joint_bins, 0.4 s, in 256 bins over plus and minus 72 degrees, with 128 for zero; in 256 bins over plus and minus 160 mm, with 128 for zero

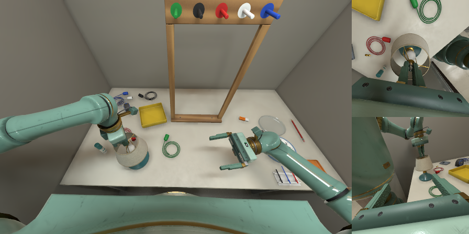R joints 2 50 -25 104 -72 85 -123, 288 -158 220, -16 98 -8, 99 16 -3, 110. L joints 57 56 -70 131 107 -116 -130, 327 222 213, -1 0 -100, -86 -51 1, 11. Torso joints 420. Base. Camera 114 2 669, 61 1 -80, 2 -100 0

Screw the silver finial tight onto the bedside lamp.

128 128 128 128 128 128 128 255 128 128 128 128 128 128 128 61 128 128 128 128
